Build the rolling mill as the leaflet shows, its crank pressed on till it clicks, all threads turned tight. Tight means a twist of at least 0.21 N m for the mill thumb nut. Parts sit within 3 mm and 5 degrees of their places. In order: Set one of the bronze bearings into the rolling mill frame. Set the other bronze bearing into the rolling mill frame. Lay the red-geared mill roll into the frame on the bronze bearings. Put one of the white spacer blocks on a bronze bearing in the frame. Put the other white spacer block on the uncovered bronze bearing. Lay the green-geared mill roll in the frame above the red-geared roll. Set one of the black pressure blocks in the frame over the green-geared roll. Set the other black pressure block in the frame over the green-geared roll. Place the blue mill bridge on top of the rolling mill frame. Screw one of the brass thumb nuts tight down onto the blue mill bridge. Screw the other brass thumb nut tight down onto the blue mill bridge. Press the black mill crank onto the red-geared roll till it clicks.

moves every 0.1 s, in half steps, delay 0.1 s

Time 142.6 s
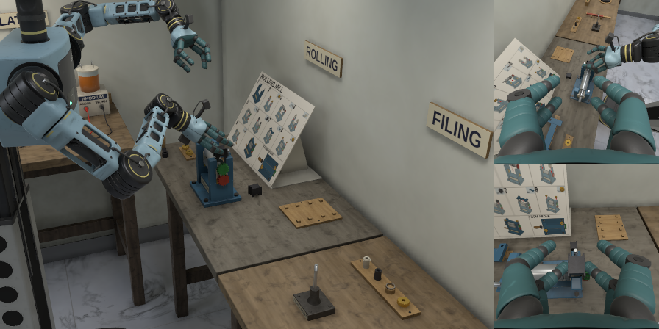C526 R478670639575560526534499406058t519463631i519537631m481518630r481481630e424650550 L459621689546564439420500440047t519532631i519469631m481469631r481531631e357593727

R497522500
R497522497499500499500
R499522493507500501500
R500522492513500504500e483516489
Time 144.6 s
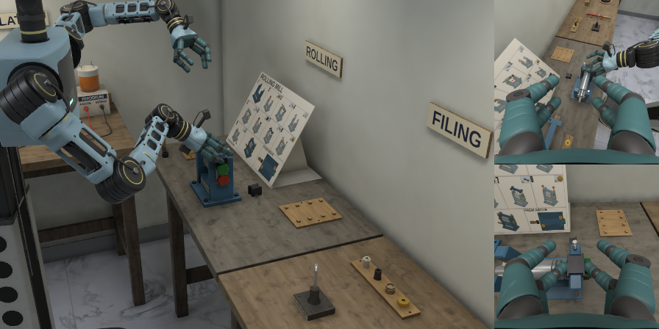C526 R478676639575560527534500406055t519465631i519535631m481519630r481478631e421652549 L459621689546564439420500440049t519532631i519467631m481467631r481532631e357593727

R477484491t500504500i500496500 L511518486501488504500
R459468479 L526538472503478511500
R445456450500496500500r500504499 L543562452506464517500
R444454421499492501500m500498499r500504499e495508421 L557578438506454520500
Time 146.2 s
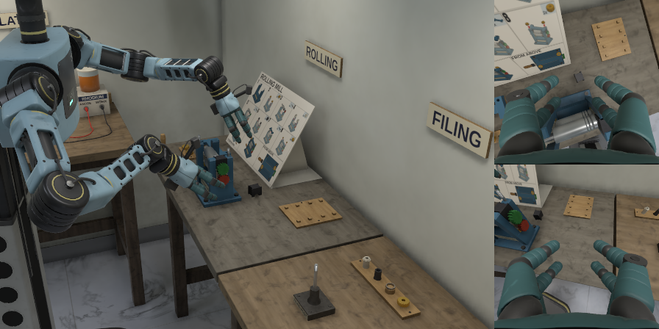C526 R473673574564564543555500417047t519469631i519532631m481531631r481469631e403626483 L497672655542591499514492401050t519533631i519467631m481467631r481533631e411629699

R512508387499488501500 L544614462508446523500
R507504414500492500500 L533604476507452518500
R502500448 L520588489504466513500
R500500475500498500500 L511568497504478507500
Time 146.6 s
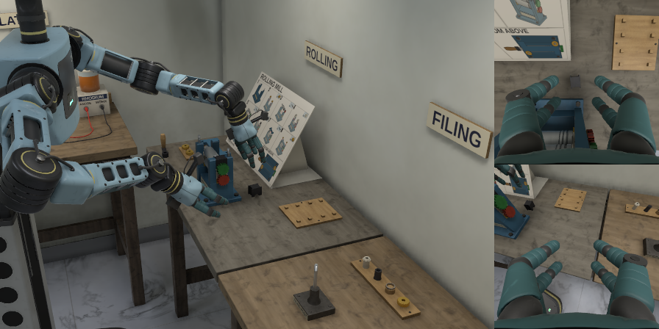C526 R475674558562564546560500420047t519469631i519532631m481531631r481469631e397612476 L503689650530595511540499408050t519533631i519467631m481467631r481533631e420632682

L503544503
hold
hold
L499502501
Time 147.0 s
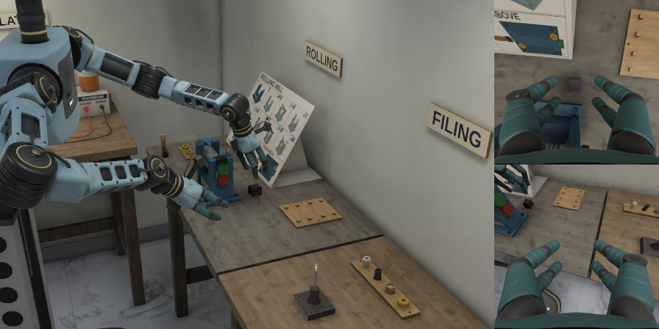C526 R475674557561564546560500420047t519469631i519532631m481531631r481469631e397611476 L504694650528595514544500410050t519533631i519467631m481467631r481533631e421633678

hold
hold
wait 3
R496498504 L497498503
R496498507 L497498506
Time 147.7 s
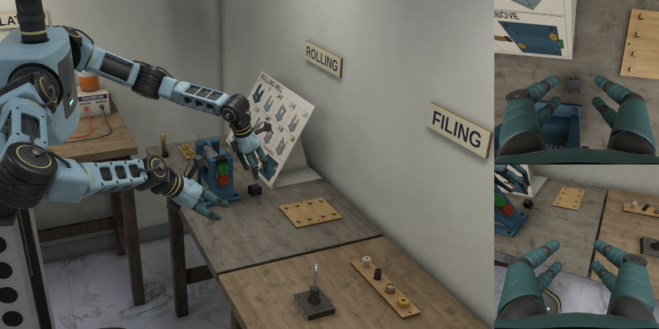C526 R475674557561564546560500420047t519469631i519532631m481531631r481469631e397611476 L504694650528595514544500410050t519533631i519467631m481467631r481533631e421633678

hold
hold
hold
hold
L499516504
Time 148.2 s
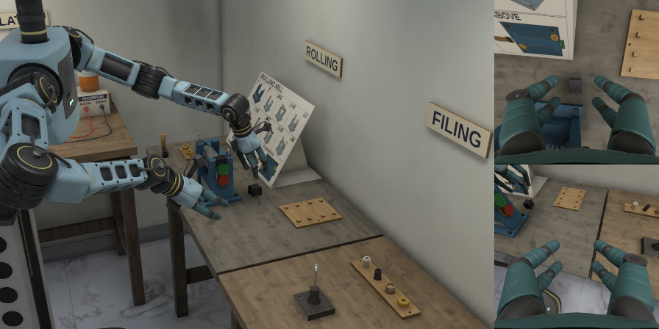C526 R475674558561564546560500420047t519469631i519532631m481531631r481469631e397612476 L504694651528595514544500410050t519533631i519467631m481467631r481533631e421633678

L501532507
L503548508499500501500
L504552510
L504552507
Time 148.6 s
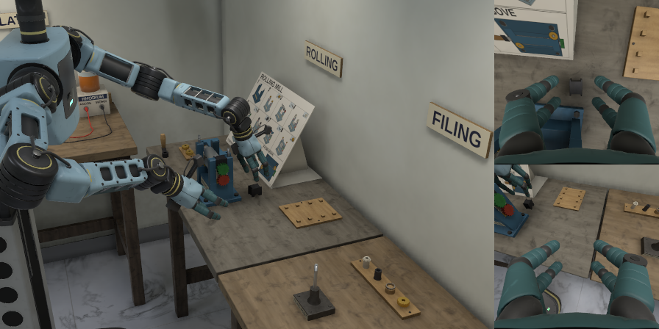C526 R475674558561564546560500420047t519469631i519532631m481531631r481469631e397612476 L505699651527595514544500410050t519533631i519467631m481467631r481533631e421634675

L504548507
L504542504
L501536504
L500524503
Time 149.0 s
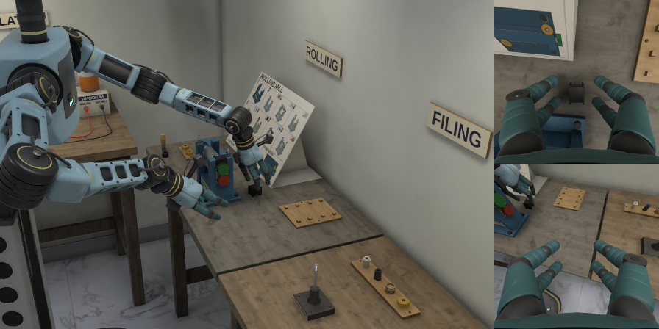C526 R475674558561564546560500420047t519469631i519532631m481531631r481469631e397612476 L506707652527595514544500410050t519533631i519467631m481467631r481533631e421635671

hold
hold
hold
hold
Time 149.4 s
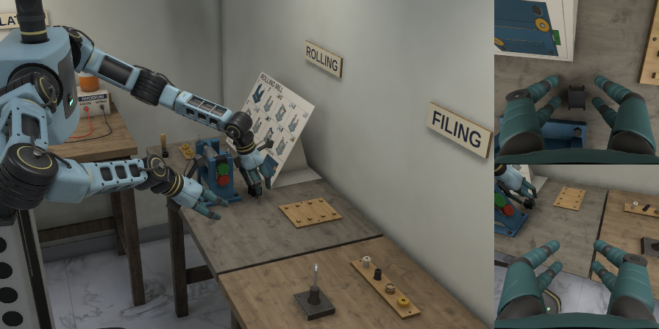C526 R475674558561564546560500420047t519469631i519532631m481531631r481469631e397612476 L506710652527595514544500410050t519533631i519467631m481467631r481533631e422635670

Lt500504500i500496500m500507500r500491500
Lm500512502r500487501
Lm500522495r500478495
Lm500522494r500478494
Lm500521493r500479492
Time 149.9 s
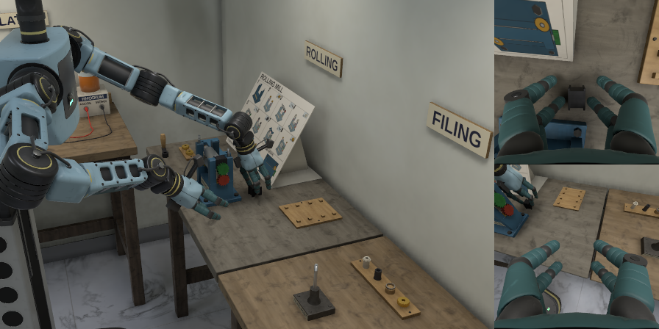C526 R475674558561564546560500420047t519469631i519532631m481531631r481469631e397612476 L506710652527595514544500410057t519537631i519464631m481480631r481519630e422635670

Lm500521492r500479492
hold
Lm500521491r500480491
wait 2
L497474503
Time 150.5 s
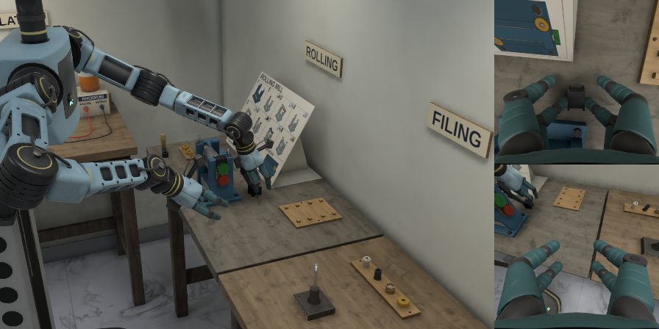C526 R475674558561564546560500420047t519469631i519532631m481531631r481469631e397612476 L506710652527595514544500410057t519537631i519463631m481481630r481518630e421635670

L494448503
L487412507500502497500
L473388513500504497500
L459374521501506496500e477484588
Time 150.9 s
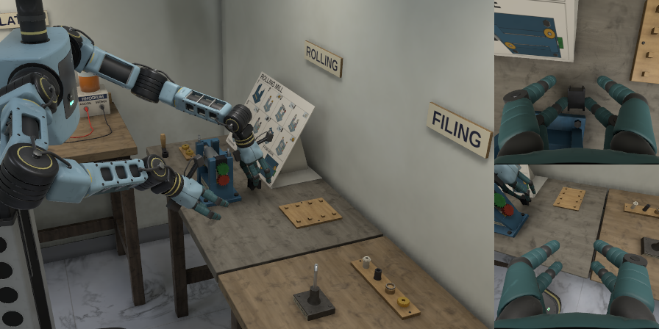C526 R475674558561564546560500420047t519469631i519532631m481531631r481469631e397612476 L505699653528595513543500410057t519537631i519463631m481481630r481518630e420634678

L445370527e470484589
L433374532501506499500
L423380536501506499500
L416386541501506499500
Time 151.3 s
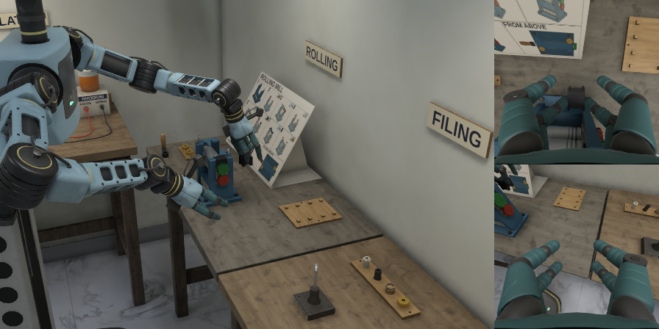C526 R475674558561564546560500420047t519469631i519532631m481531631r481469631e397612476 L496680657531594513540499409057t519537631i519463631m481481630r481518630e415631692

L409392545501506499500
L402400546501506499500
L397410549501506499500
L392432550501506499500
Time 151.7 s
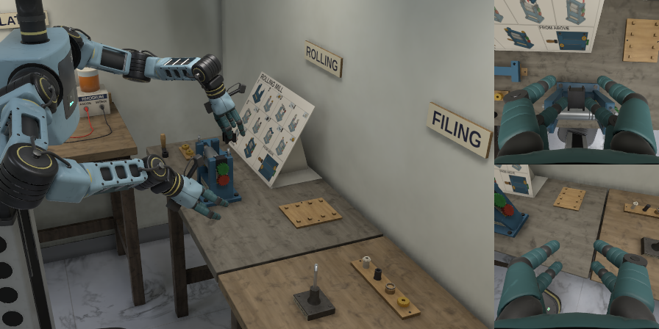C526 R475674558561564546560500420047t519469631i519532631m481531631r481469631e397612476 L482664664533593512537499407057t519537631i519463631m481481630r481518630e406627706

L397458549503506500500
L419494538503504500500
L448520524
L474526511
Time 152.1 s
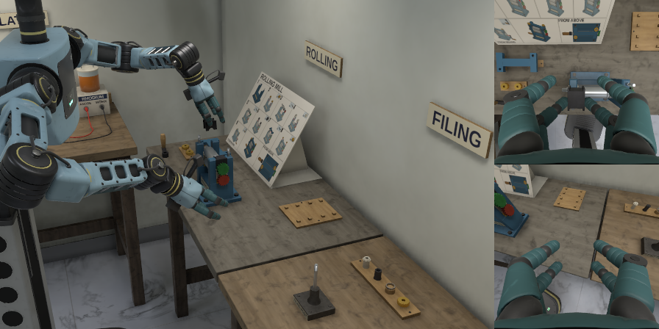C526 R475674558561564546560500420047t519469631i519532631m481531631r481469631e397612476 L469660670535593513535500406057t519537631i519463631m481481630r481518630e395624715

R499500499
hold
hold
hold
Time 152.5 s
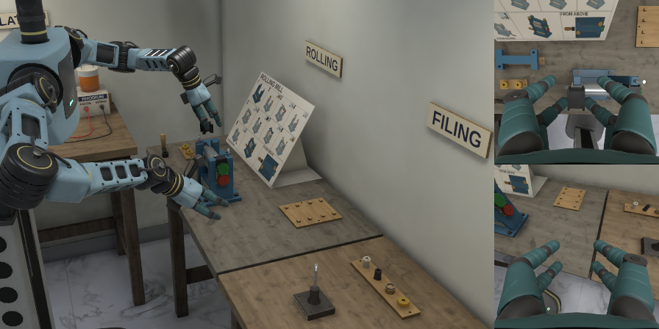C526 R475674558561564546560500420047t519469631i519532631m481531631r481469631e397612476 L468663671534593513535500406057t519537631i519463631m481481630r481518630e394624715

L497514500499500504500
L499528499499500507500
L500538497497500508500
L500540497
L499534496500500503500
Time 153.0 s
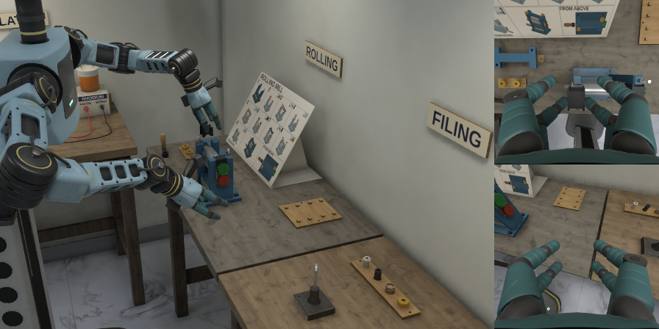C526 R475674558561564546560500420047t519469631i519532631m481531631r481469631e397612476 L468667670531594512535501406057t519537631i519463631m481481630r481518630e394625714

L497530497504500501500
L499524496508500503500
L499524496513500504500
L500522497
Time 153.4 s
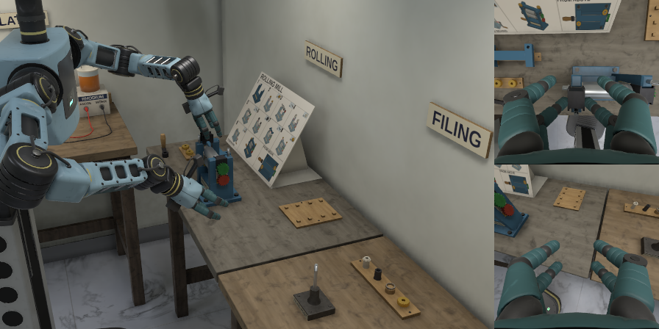C526 R475674558561564546560500420047t519469631i519532631m481531631r481469631e397612476 L468672670529595514535503406057t519537631i519463631m481481630r481518630e396627713

L499522499504500501500
L497524503496500499500
L494524506487500496500
L494518506
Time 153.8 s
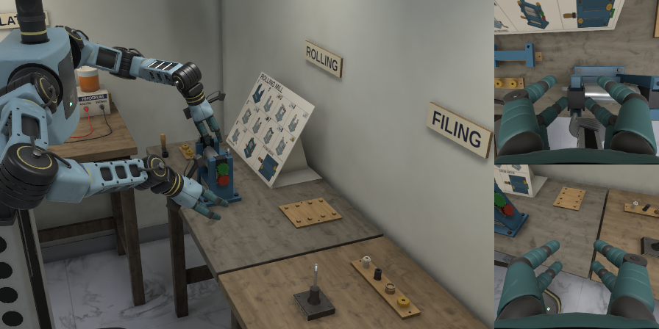C526 R475674558561564546560500420047t519469631i519532631m481531631r481469631e397612476 L468676670529594516535505406057t519537631i519463631m481481630r481518630e395628712

hold
hold
hold
hold
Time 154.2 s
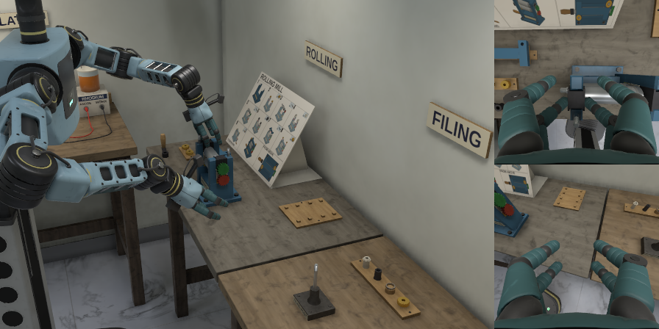C526 R475674558561564546560500420047t519469631i519532631m481531631r481469631e397612476 L468678670530595512535501406057t519537631i519463631m481481630r481518630e393628713

Lm500516494r500485494
Lm500506498r500495498
Lt500498500i500502500m500501500r500499500
Lt500495500i500505500r500499500
L497496500t500494500i500506500m500501500
L497474500t500496500
L497450506499496499500
